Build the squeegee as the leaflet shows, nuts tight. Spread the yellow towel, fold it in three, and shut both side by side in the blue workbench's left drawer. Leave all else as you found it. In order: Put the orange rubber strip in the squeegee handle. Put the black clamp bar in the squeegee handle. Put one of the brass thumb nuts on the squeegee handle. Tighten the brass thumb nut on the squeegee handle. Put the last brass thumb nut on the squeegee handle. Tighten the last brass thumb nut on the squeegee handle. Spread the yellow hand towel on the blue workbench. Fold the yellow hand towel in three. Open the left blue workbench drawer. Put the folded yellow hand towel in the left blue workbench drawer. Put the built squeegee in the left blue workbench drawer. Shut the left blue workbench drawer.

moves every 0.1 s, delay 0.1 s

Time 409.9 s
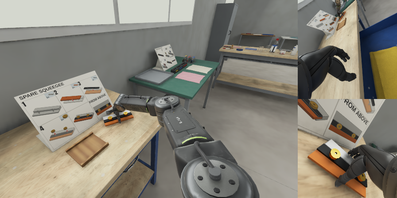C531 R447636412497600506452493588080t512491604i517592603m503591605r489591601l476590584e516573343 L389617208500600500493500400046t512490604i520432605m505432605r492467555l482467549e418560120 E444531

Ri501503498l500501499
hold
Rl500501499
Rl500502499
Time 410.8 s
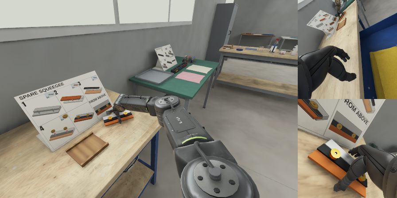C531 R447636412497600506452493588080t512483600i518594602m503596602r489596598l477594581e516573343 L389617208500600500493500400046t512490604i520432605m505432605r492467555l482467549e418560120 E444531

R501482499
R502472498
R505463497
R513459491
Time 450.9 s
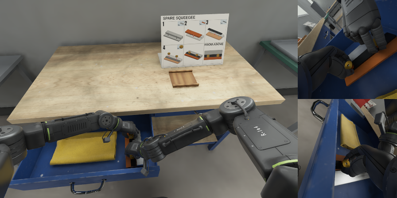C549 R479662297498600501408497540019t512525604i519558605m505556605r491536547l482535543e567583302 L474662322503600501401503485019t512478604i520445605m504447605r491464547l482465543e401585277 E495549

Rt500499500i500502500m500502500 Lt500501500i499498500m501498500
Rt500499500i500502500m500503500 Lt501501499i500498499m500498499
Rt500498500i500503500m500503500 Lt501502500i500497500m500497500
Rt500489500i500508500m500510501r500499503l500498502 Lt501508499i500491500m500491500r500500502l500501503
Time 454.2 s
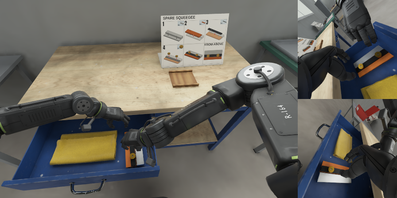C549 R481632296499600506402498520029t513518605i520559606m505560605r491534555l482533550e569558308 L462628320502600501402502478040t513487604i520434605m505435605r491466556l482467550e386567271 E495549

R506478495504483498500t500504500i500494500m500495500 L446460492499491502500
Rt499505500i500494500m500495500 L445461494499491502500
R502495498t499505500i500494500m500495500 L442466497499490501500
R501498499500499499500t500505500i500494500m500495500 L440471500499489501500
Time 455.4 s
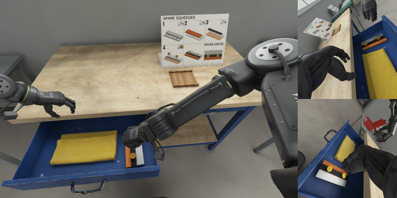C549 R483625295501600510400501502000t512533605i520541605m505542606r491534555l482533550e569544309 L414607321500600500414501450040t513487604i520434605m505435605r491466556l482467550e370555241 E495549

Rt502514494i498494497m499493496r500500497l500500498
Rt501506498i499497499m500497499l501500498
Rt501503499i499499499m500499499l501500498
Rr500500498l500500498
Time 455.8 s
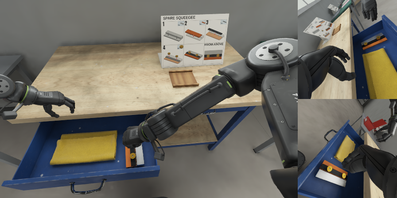C549 R483625295501600510400501502000t513536604i520541605m505541605r491534553l482533548e569544309 L414607321500600500414500450040t513487604i520434605m505435605r491466556l482467550e370555241 E495549

Rm500498499r500500498 L502499499
Rr500501498l500501499
hold
Rt500504499 L502499499
hold
Ri501500500
hold
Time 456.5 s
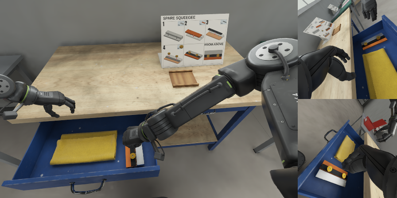C549 R483625295501600510400501502000t512534605i519539605m506541605r491535550l482534546e569544309 L414607321500600500414500450040t513487604i520434605m505435605r491466556l482467550e370555241 E495549

B496501500
Ri500501500 B484505499
Rt500503498m499499499r500500501 B470510498
Rl500499501 B461513498
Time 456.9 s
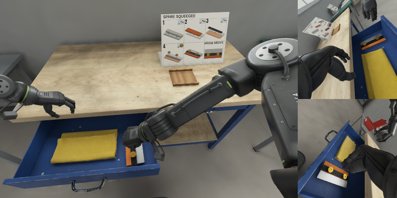C550 R483625293501600509400500502000t512534605i520540605m506541605r491535550l482534546e568544308 L414607319500600500414500450040t513487604i520434605m505435605r491466556l482467550e370554240 E495549

Rt500504498 B460513499
B468511499
Rt501504499 B484506499
hold
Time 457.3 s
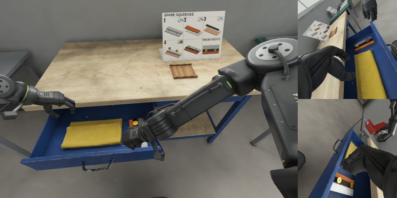C549 R483624296501599511400501502000t512534604i520539605m505541604r492535551l482533547e569544313 L415606322500600501414501450040t513487604i520434605m505435605r491466556l482467550e371555245 E495549

Rl500501499
Rr500500499
hold
hold
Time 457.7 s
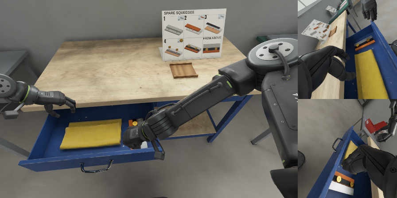C549 R483625294501600510400500502000t512534604i520539605m505541604r492535551l482534546e568544307 L414607320500600500414500450040t513487604i520434605m505435605r491466556l482467550e370555240 E495549

hold
hold
hold
hold
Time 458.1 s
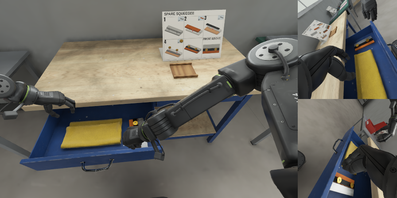C549 R483625295501600510400501502000t512534604i520539605m505541604r492535551l482534546e569544309 L414607321500600500414500450040t513487604i520434605m505435605r491466556l482467550e370555241 E495549

hold
hold
hold
R501505486
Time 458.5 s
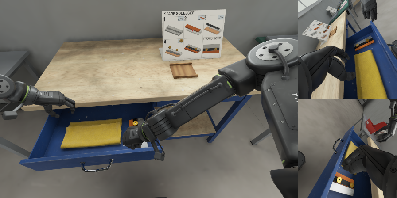C549 R483625295501599510400501502000t512534604i520540605m505541604r492535551l482534546e569544309 L414607321500600501414500450040t513487604i520434605m505435605r491466556l482467550e370555241 E495549

R502510472
R502516458500499500500
R502520452
R502528457
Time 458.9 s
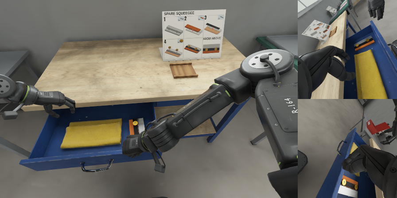C549 R483628286501599510400501501000t512534604i520540605m505541604r492535551l482534546e569550309 L414607321500600500414500450040t513487604i520434605m505435605r491466556l482467550e370555241 E495549

R502535467e493546496
R501542482e496542494
R501544494e498536493
R501539503e500526494
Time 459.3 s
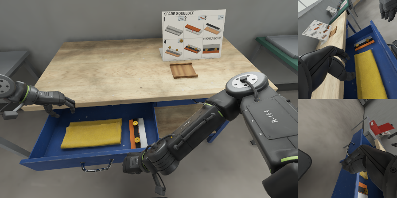C549 R484640276501600510400501501000t512534604i520540605m505541604r492535551l482534546e566566308 L414607321500600500414500450040t513487604i520434605m505435605r491466556l482467550e370555241 E495549

R501531510
R500520514
R499511517
R499506519
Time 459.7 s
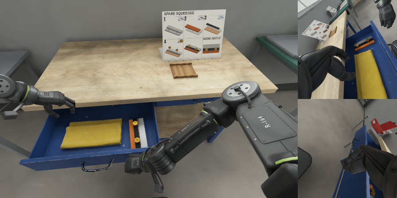C549 R483650280501600510400501501000t512534604i520540605m505541604r492535551l482534546e566572307 L414607321500600500414500450040t513487604i520434605m505435605r491466556l482467550e370555241 E495549

R499503521501500501500
R499503525504500501500
R498503530508501500500
R498505535511502500500e496496502
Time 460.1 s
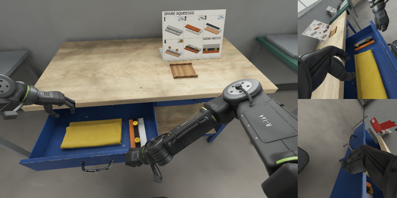C549 R482651287500599512400500501000t512534604i520540605m505541604r492535551l482534546e566571307 L414607321500600500414500450040t513487604i520434605m505435605r491466556l482467550e370555241 E495549

R497506542514502499500e495500501
R497507546515503499500e495501501
R497508548516503499500t501504499e495504500
R497509548518503499500
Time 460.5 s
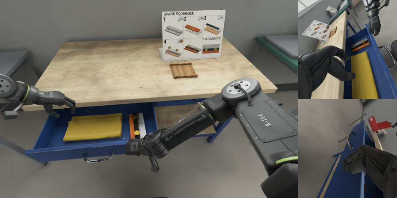C549 R481653301501596527400500503000t512534604i520540605m505541604r491535550l481534546e565570308 L414607321500600500414500450040t513487604i520434605m505435605r491466556l482467550e370555242 E495549

R497511549521503499500t501505499i499499500
R497513549523504498500r500500501
R497515551524504497500t501504499l501500500e487521495
R497517551524505497500e484522495
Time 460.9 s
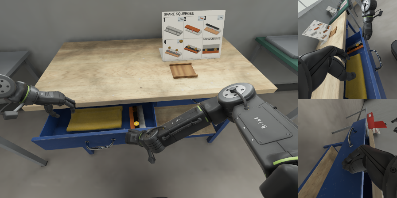C549 R479654315502588547400500505000t512535604i520541605m505541604r491534550l481534546e563574307 L414607321500600501414500450040t513487604i520434605m505435605r491466556l482467550e370555242 E495549

R497519552525504497500i500498499e482523494
R497520551524504497500m500499501
R497518551523504497500
R496509546522503497500e484526488
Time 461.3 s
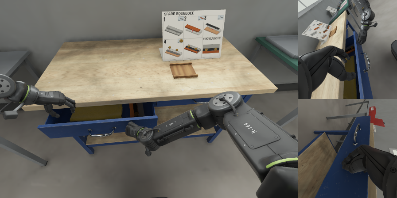C549 R478659334507570571401500510000t513534604i520541605m505539603r491535551l481534546e558581305 L414607321500600500414500450040t513487604i520434605m505435605r491466556l482467550e371555242 E495549

R497508542520503497500l501500500e487530484
R497507539519502497500e487531483
R498508539518502498500
R498509539517502498500
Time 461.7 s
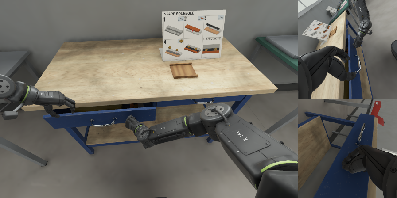C549 R476661347512554583401501513000t513534604i520541605m505539603r491535551l482534546e553590301 L414607321500600501414500450040t513487604i520434605m505435605r491466556l482467550e370555241 E495549

R498508537516502498500
R499506530511502498500m500502501
R499502523
R500501517
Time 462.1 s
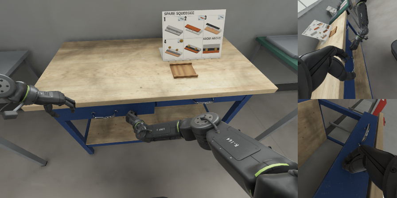C549 R475663360515537591401500516000t513534604i520541605m505539604r491535551l482534546e546596296 L415607321500600500414500450040t513487604i520434605m505435605r491466556l482467550e370555241 E495549

R500499515501500500500
R500499515
R500499516
R499499516
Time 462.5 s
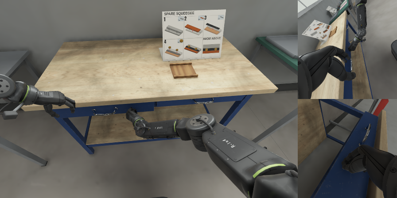C549 R475664365516536592401501516000t513535604i520541605m505539603r491535551l482534546e542597296 L415607321500600501414500450040t513487604i520434605m505435605r491466556l482467550e370555241 E495549

R500499516
R499499515
R500499514
R500499509
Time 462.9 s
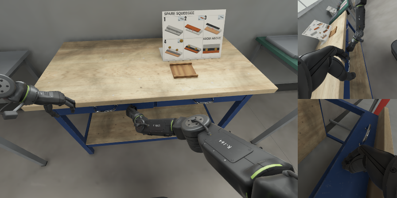C549 R474664370516536592401501517000t513535604i520541605m505541604r491535551l482534546e538597295 L415607321500600500414500450040t513487604i520434605m505435605r491466556l482467550e370555241 E495549

Rt500503499
hold
hold
hold
R502499491t500500499i500501500m500504502
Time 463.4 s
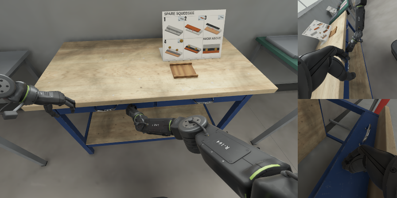C549 R474664372515536592401500516000t513535604i520541605m505539603r491535551l482534546e536597294 L415607321500600501414500450040t513487604i520434605m505435605r491466556l482467550e371555241 E495549

R503498481t500488501i502512502m501517504r500500502l500500501
R504498471t500474501i501527502m501526503r500500503l501499503
R504497466t500471500i500529500m500526500l500499503
R505495460i499518499m500518499
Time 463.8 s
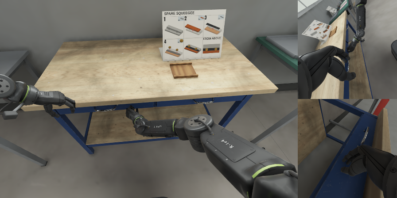C549 R475663366516536592401500517026t513520605i522558607m505558607r491534553l482533548e540597295 L415607321500600500414500450040t513487604i520434605m505435605r491466556l482467550e370555241 E495549

R505493455t500490499i498511498m500512499r500500502l500500502e526500501
R506491449i499505499e526500500
R506490447e524501499
R506490448r500499501e521503497
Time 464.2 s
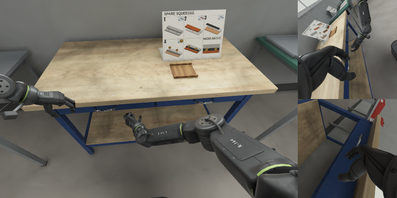C549 R476662352515536592401500516056t513505604i520574605m505574606r491534555l482533550e549598295 L414607321500600500414500450040t513487604i520434605m505435605r491466556l482467550e370555241 E495549

R505491454e516504496
R504493468
hold
hold
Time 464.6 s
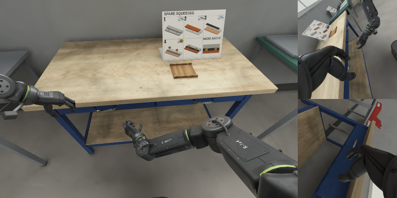C549 R477659338515537592401500516057t513504604i520574605m505574606r492534556l482533550e556598295 L414607321500600500414500450040t513487604i520434605m505435605r491466556l482467550e370555241 E495549

hold
hold
hold
hold
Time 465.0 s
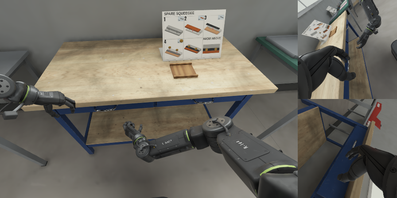C549 R478659337516536592401500516057t513504604i520574605m505574606r492533556l482533550e556599294 L414607321500600500414500450040t513487604i520434605m505435605r491466556l482467550e370555241 E495549

hold
hold
hold
hold
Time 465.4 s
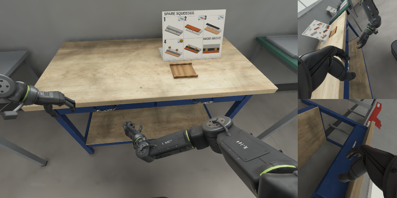C549 R478659337516536592401500516057t513504604i520574605m505574606r492533556l482533550e556599294 L414607321500600500414500450040t513487604i520434605m505435605r491466556l482467550e370555241 E495549

done
